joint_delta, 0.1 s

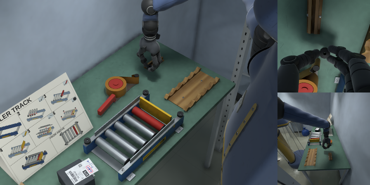R joints 86 82 -115 97 -61 -5 -50, 547 -723 88, 0 0 -100, -90 44 0, 18, tips 0 -21 176, 15 20 178, -15 19 178. Torso joints 879. Base. Camera 297 779 1460, 14 -68 -72, -98 -20 1

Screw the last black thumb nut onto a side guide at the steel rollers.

R522509521541450492451485t500513495i500489496m500489496 B500500500
